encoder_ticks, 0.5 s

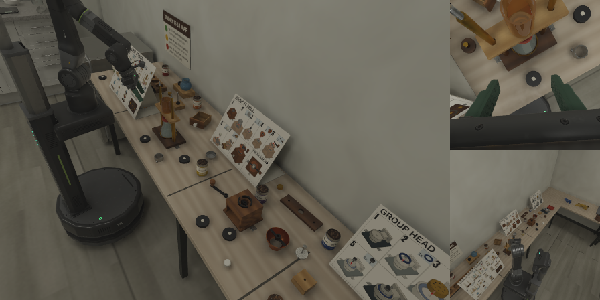R joints 49 10 117 11 32 -23, 261 -296 268, 31 -21 -93, -56 -83 0, 73. Torso joints 530. Base. Camera -314 -1474 982, 55 54 -64, 74 -67 7
2608,2163,3381,2171,2410,1783,73,530,0,0,2048

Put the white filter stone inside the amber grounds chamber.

2609,2163,3381,2172,2410,1782,73,530,-14,-52,2048
